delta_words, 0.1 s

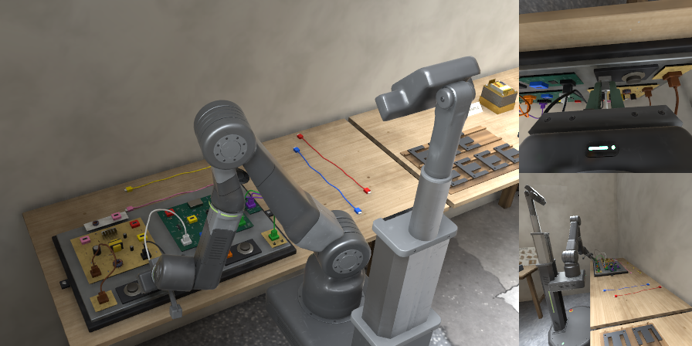R -239 1141 1060, -33 73 60, -87 1 -49, 15. Base. Camera 1206, 1 61 80, 100 -2 0

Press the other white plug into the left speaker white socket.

R right 0 tipaway 0 open 15 B500500500
